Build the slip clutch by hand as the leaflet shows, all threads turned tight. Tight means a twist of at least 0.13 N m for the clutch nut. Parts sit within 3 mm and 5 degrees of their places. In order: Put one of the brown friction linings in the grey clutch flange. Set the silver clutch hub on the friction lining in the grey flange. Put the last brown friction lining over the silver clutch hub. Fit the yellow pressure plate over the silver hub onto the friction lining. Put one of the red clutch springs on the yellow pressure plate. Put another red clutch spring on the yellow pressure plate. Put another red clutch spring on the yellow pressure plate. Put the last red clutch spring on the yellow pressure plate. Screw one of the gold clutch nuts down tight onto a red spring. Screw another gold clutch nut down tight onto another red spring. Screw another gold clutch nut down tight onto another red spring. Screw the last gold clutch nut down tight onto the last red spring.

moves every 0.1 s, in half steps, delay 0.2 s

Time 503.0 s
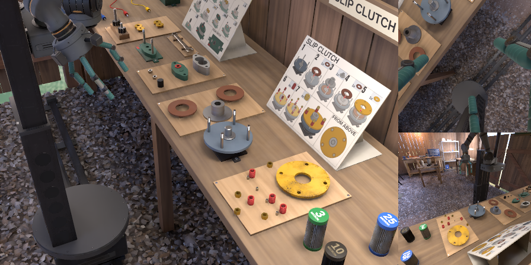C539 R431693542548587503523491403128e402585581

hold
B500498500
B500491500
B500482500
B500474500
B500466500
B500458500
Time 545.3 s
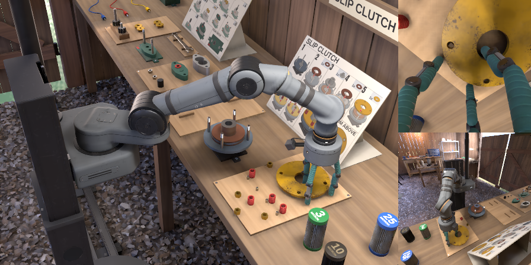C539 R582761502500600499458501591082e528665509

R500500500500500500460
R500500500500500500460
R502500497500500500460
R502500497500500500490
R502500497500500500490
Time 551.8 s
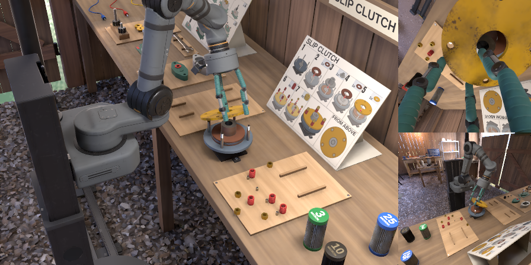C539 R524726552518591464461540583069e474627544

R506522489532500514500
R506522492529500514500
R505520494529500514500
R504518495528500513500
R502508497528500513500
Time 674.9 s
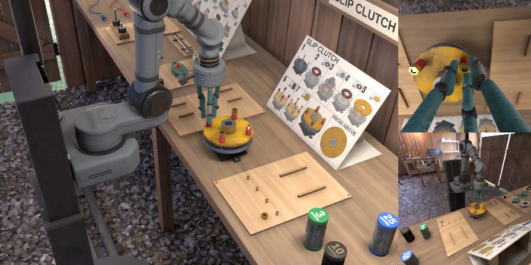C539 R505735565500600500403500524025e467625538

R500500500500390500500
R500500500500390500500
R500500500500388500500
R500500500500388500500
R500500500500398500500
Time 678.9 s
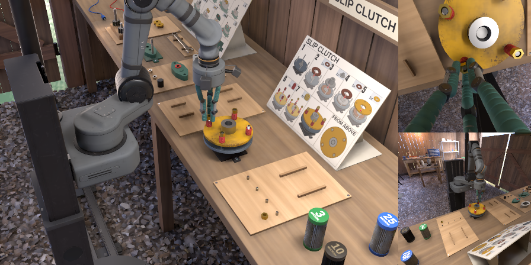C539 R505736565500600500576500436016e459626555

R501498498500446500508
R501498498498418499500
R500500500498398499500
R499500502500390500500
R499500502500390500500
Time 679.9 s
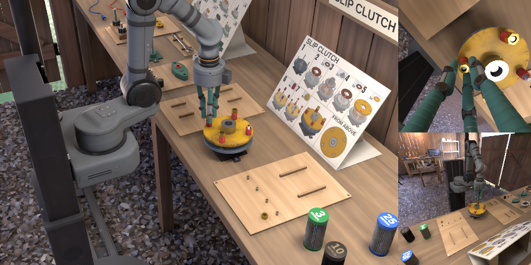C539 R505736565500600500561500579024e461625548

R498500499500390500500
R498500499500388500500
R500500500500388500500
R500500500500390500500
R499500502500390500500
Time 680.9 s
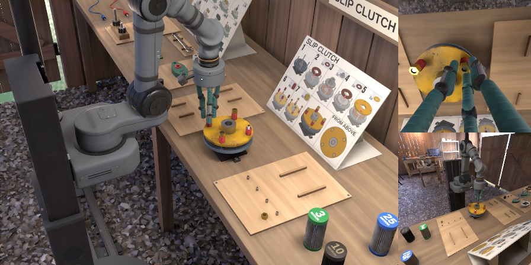C539 R505736565501600500401501513024e466625538

R500500500500390500500
R500500500500390500500
R500500500500390500500
R500500500500390500500
R500500500500396500500
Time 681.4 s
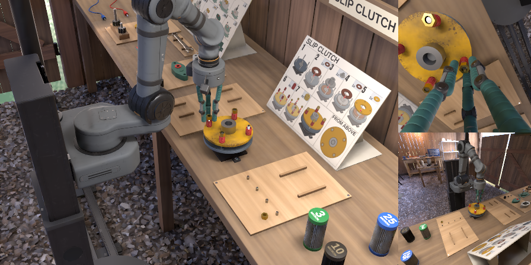C539 R505736565500600500430500428024e470626534

R500500500500436500500
R500500500500478500500
hold
hold
R500500500500526500488
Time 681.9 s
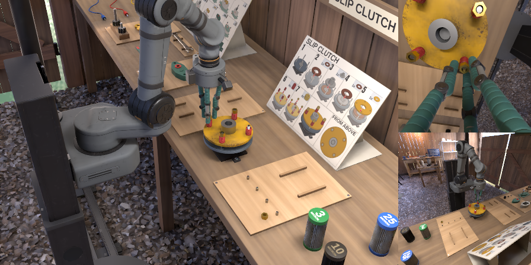C539 R505736565500600500484500401024e471626533

R500500500500554500500
R500500500500580500500
R500500500500600500500
R500500500500608500500
R500500500502612501500
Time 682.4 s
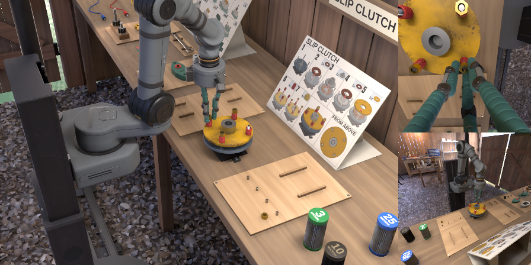C539 R505736565500600500434500425017e470626534

R500500500502612501500
R500498500500610500495
R500498500500610500500
R500498500502610501500
R500498500502610501500
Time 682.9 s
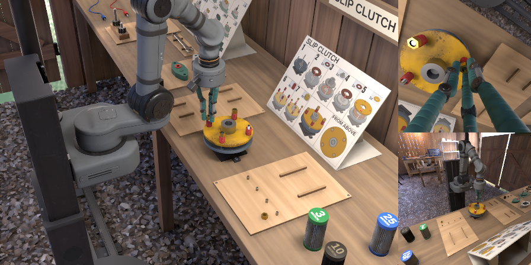C539 R505736565500600499400500510017e467625538

R500498500500612500500
R500498500500610500500
R501498498500610500500
R501498498501610498500
R501498498501610498500
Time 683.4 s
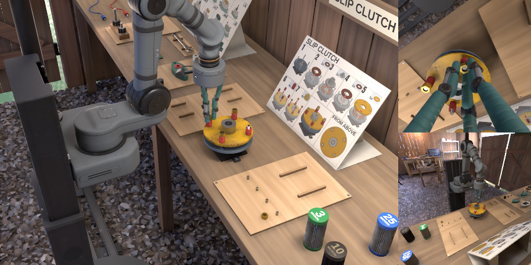C539 R505736565500600500459500591016e464625543

R501498498500610500500
R501498498500612500500
R501498498500612500500
R501498498501610498500
R501498498501610498500
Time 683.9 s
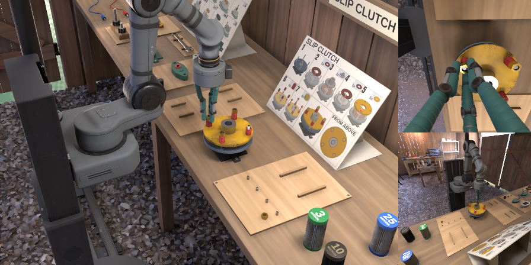C539 R505736565500600500566501575016e462625548

R501498498500612500500
R503498500500610500500
R503498500500610500500
R501498498501612498500
R501498498501604498500
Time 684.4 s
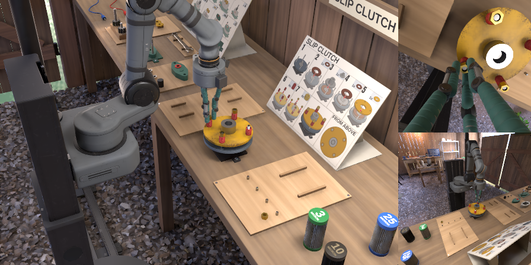C539 R505736565500600500598500481016e460626553

R501498498500564500500
R503498500500522500500
hold
hold
R501498498500474500510
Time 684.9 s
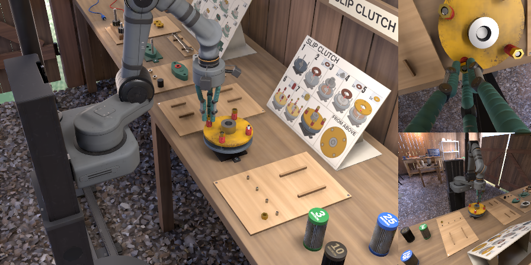C539 R505736565500600500577500436016e459626555

R501498498500446500508
R501498498498418499500
R500500500498398499500
R499500502500390500500
R500500500500390500500
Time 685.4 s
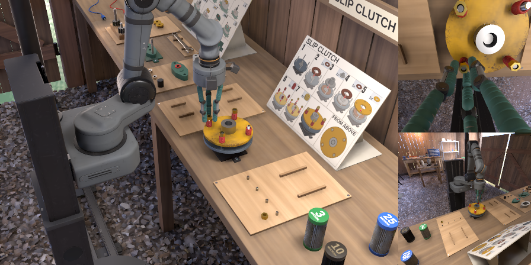C539 R505736565500600499599500487024e459626553

R500500500500388500500
R499500502499390502500
R499500502499388502500
R500500500500390500500
R498500499500390500500
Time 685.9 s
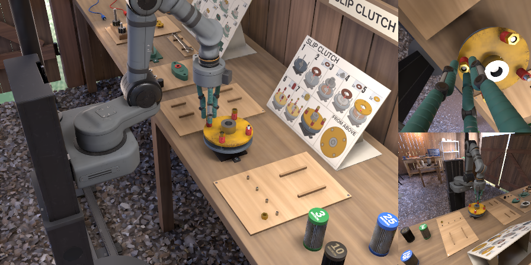C539 R505736565500600499561501579024e461625548

R500500500500390500500
R500500500500388500500
R500500500500390500500
R500500500500390500500
R500500500500390500500
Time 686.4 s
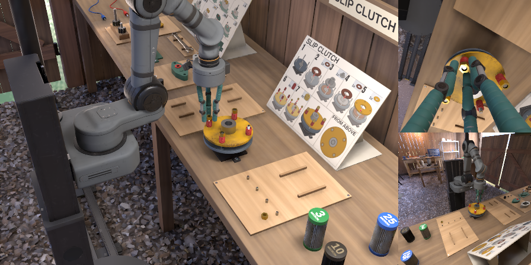C539 R505736565500600499472501596024e464625543

R500500500500388500500
R500500500499388502500
R500500500499390502500
R500500500500392500500
R500500500500390500500
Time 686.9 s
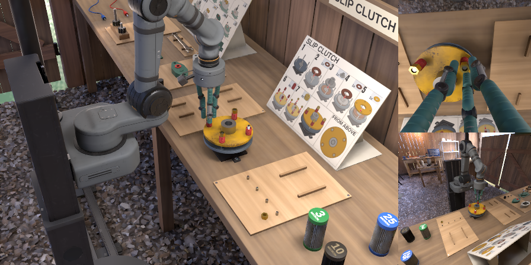C539 R505736565500600499401500513024e467625538

R499500502500388500500
R499500502500390500500
R500500500500390500500
R500500500500388500500
R500500500500396500500
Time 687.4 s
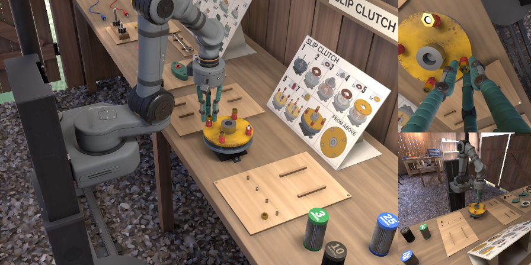C539 R505736565500600499438500422024e470626534

R500500500500436500500
R500500500500478500500
hold
hold
R500500500500526500488
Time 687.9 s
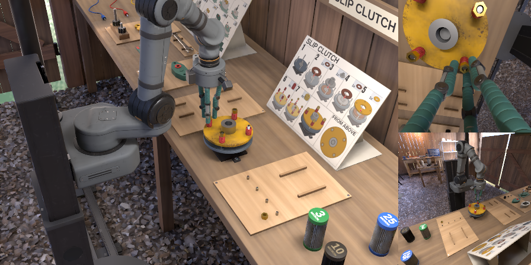C539 R505736565500600499484499401024e471626533

R500500500500554500500
R500500500500580500500
R500500500500600500500
R500498500503608500500
R500498500503610500493
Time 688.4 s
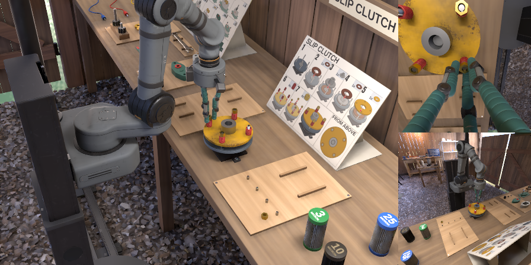C539 R505736565500600499441499419019e470626534

R500498500502612501500
R500498500499612502500
R500498500500612500500
R500498500501610498500
R500498500502612501500
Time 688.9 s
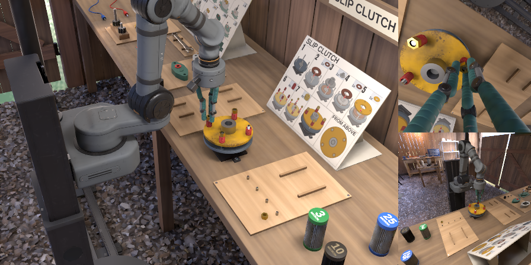C539 R505736565500600499400500510017e467625537

R500498500502612501500
R500498500500612500500
R500498500500610500500
R501498498500610500500
R501498498501612498500
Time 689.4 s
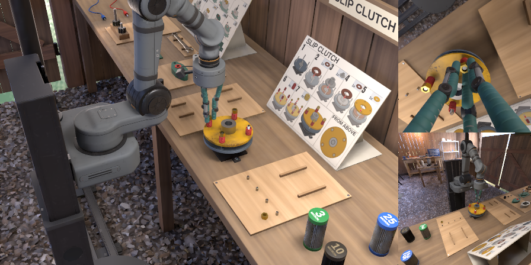C539 R505736565500600500458500591017e464625542

R501498498501612498500
R501498498500612500500
R501498498500610500500
R501498498500610500500
R501498498500610500500
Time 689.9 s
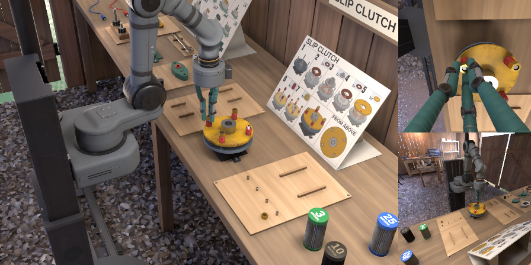C539 R505736565500600500566500575016e462625547

R501498498501610498500
R501498498501610498500
R501498498500612500500
R503498500500610500500
R503498500500602500500
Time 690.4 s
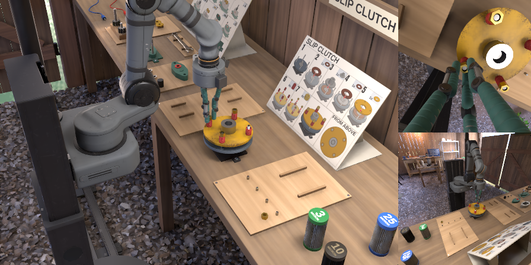C539 R505736565500600500598500480016e460626552

R501498498500564500500
R501496498500524500500
hold
hold
R501496498500492500510
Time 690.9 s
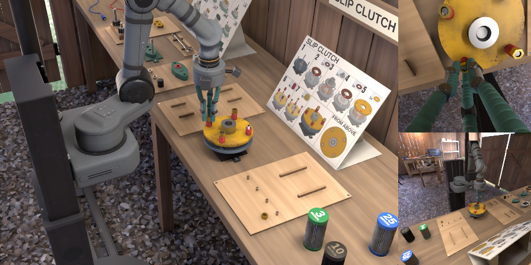C539 R505736565500600500576500435016e459626554

R501496498500478500508
R501498498500442497500
R500500500498408499500
R499500502499394502500
R500500500500390500500
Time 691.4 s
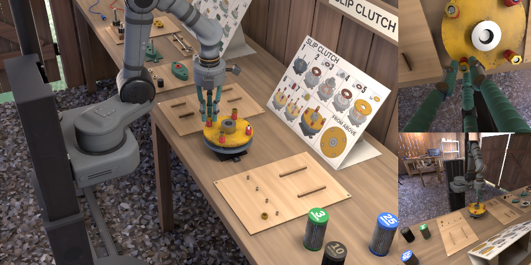C539 R505736565501600500592499461025e459626553

R500502500500390500500
R500500500500390500500
R499500502500390500500
R500500500500390500500
R500500500500392500500
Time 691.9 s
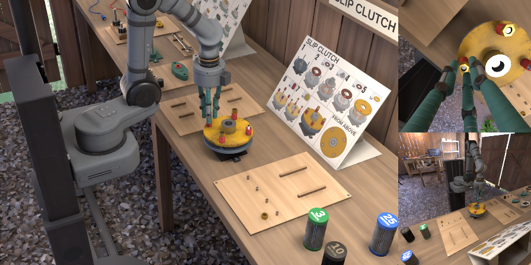C539 R505736565500600500574500568025e461625548

R500500500500392500500
R500500500500392500500
R498500499500392500500
R498500499500392500500
R500500500500392500500
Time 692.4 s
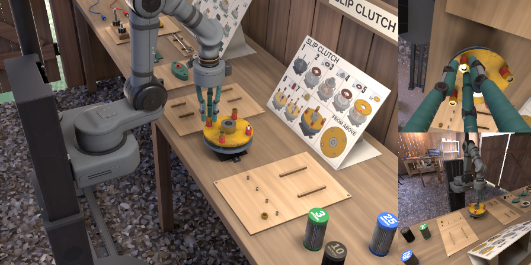C539 R505735565500600500490500600025e463625543

R500500500498390499500
R499500502498390499500
R499500502499390502500
R500500500499390502500
R501500498500392500500
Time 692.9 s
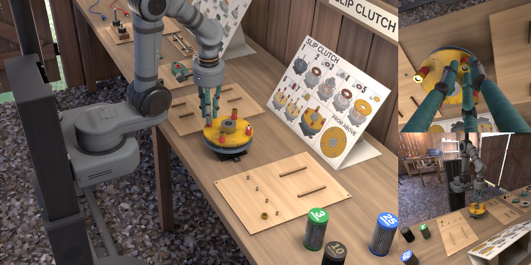C539 R505735565501600500410501543025e466625538

R500500500500398500500
R500500500500436500500
R500500500500478500500
hold
hold
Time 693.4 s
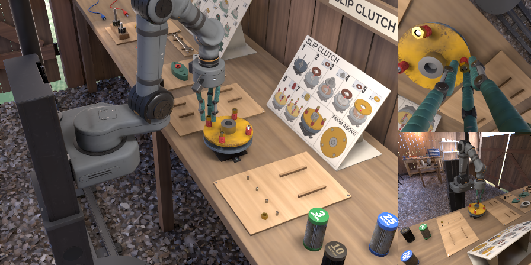C539 R505736565500600500406500465025e469625535

R500500500500518500484
R500500500500538500500
R500500500500568500500
R500500500502596501500
R500500500502608501500
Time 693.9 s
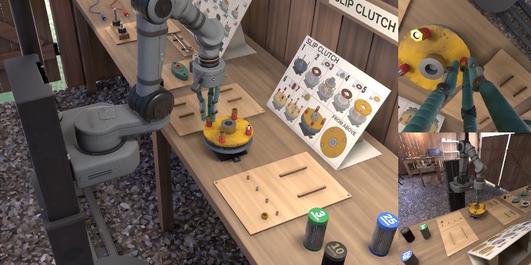C539 R505735565500600500400500493017e468625536

R500500500500610500500
R500500500500612500500
R500500500500612500500
R500500500502612501500
R501500498502610501500
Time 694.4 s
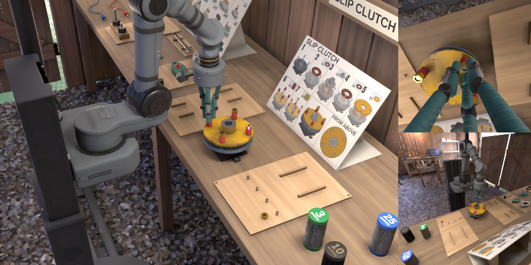C539 R505736565500600500443500582016e465625541

R501500498500610500500
R501500498500612500500
R501500498500612500500
R501500498500610500500
R501500498500610500500
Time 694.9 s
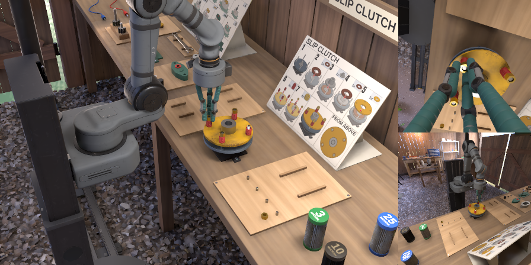C539 R505736565500600500543500590016e462625546

R501500498500612500500
R501500498500610500500
R501500498500610500500
R503500500500610500500
R503500500500612500500
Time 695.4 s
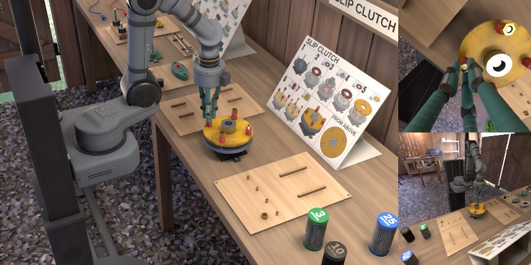C539 R505736565500600500600500509016e460625551

R501500498501610498500
R501500498501604498500
R501500498500566500500
R503500500500526500500
R503500500500508500500
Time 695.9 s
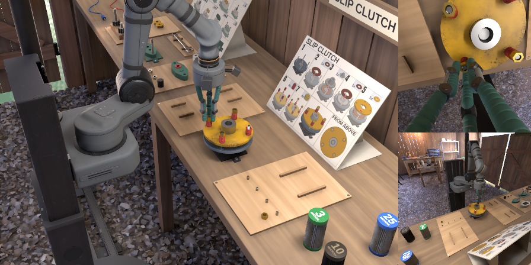C539 R505736565500600500570500429016e459626555

hold
R501500498500504500514
hold
hold
hold
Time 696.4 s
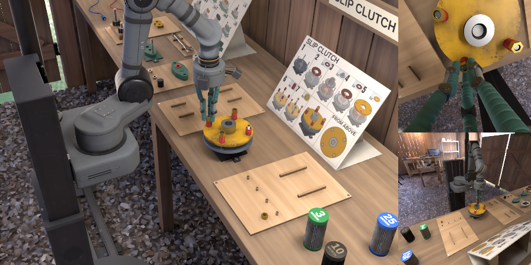C539 R505736565500600500568500427022e459626555

hold
hold
R501496498500498500500
R504478491498486499500
R510460480496472499500
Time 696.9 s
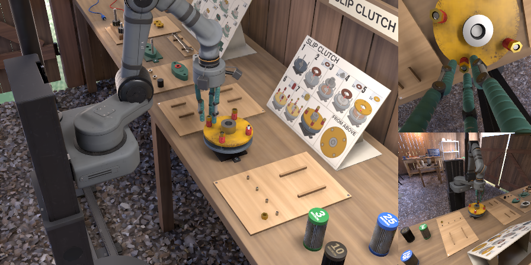C539 R505735564500600500569500427031e458626555

R523468450490454500500
R538486419486440499500
R548500403483432502500
R548504403482430504500
R545508404479428504500
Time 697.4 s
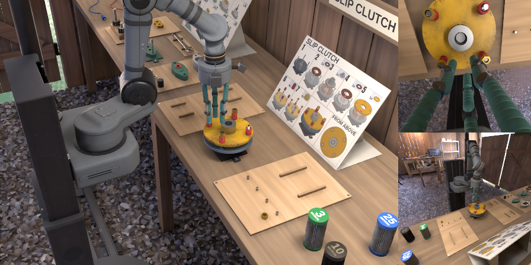C539 R514730546502599489595495471031e460625549

R544514405478430506500
R544520405478432509500
R545526406479430512500
R544532408478430513500
R543534410476432515500
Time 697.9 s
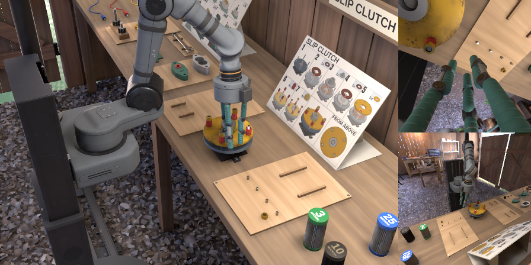C539 R524734523505597475595503530031e473627542

R542536411478434516500
R543536412478434519500
R543538412477436520500
R541536416476438522500
R534530431480448520500
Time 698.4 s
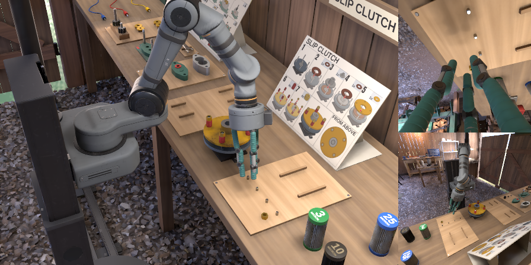C539 R535744498508592461558528577031e491632533

R527520448485462514500
R514510471492480507500
R503502492497494500500
hold
hold
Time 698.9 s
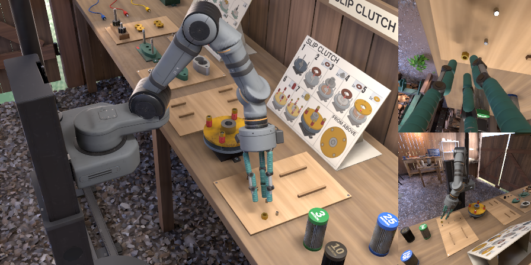C539 R541749486510588454529542586031e499636527

R500500500500500500500
hold
R501506496506500502500
R502514491519500504500
R504518485530500507500
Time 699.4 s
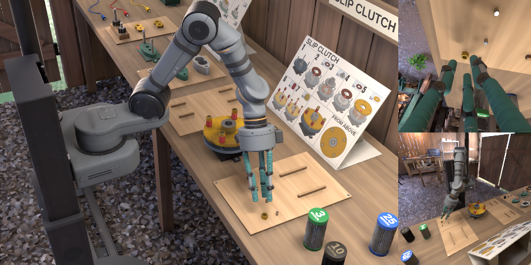C539 R541750486509590457528539587031e499636527

R506518482532500507500
R505520484532500507500
R504520485532498507500
R504520485534498508500
R504518485535500506500
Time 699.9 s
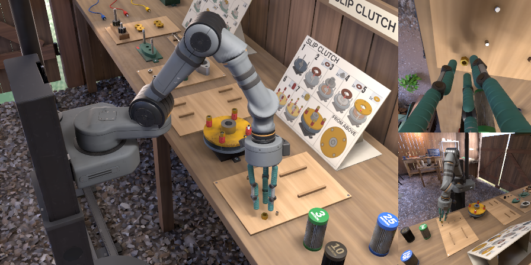C539 R542755482502599484526515595031e502637509

R503520490528500503500
R501522496514500501500
R500520500
R500516503
R500510500
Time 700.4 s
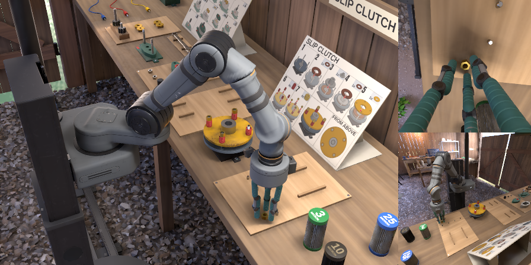C539 R542760480500600500527500596031e506642497

hold
hold
hold
R500500500500500500478
hold
hold
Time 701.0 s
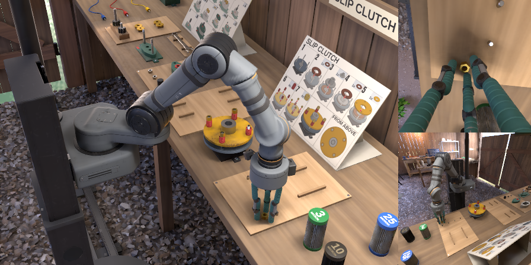C539 R542761480500600500527500596030e507642496

hold
hold
hold
hold
hold
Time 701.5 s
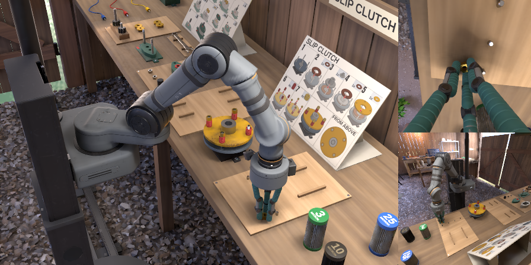C539 R542761480500600500527500596016e507642496

R499486502500494500500
R499462502500484500500
R498442516500462500500
R496436542500432500500
R495444566499410502500
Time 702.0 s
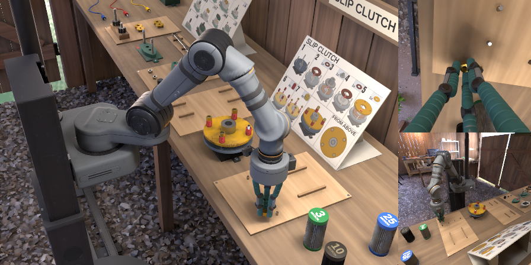C539 R542752482501600500505500600016e503639498

R493458582499406502500
R492468591500404503500
R490470593500404503500
R492470591500404500500
R492470591500404500500
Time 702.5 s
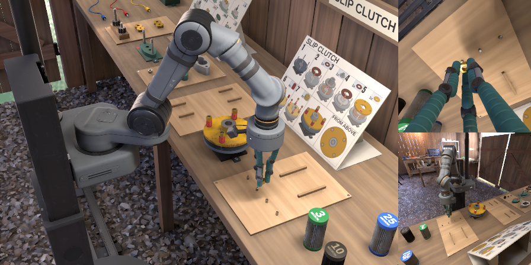C539 R540741505500600499425501567016e494632511

R493468592500404503500
R494468591500404503500
R493472590502404501500
R490474593501404498500
R489480594500406500500
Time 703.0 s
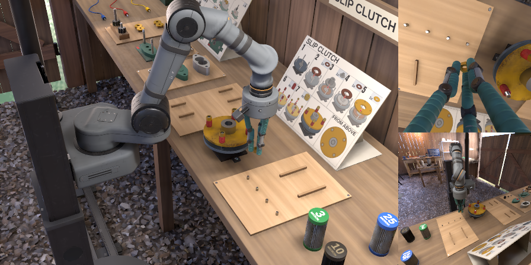C539 R539733527500600499400500491016e488630521

R492486594500406500500
R495494586502414501500
R494498571502428501500
R495500546500452500500
R498500519501480498500
